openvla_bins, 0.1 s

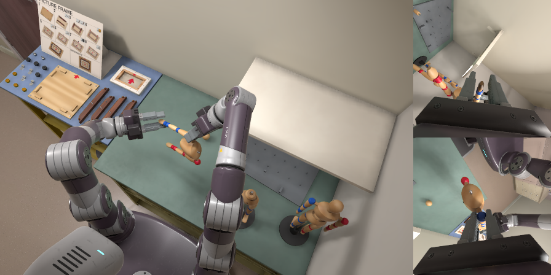R -45 -5 905, -58 39 71, -64 32 -70, 20. L -154 -61 1008, 97 -17 18, -4 -82 -57, 30. Base. Camera 1284, 0 -44 -90

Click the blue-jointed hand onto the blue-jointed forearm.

130 131 122 127 128 130 0 121 129 127 128 128 128 81 128 128 128
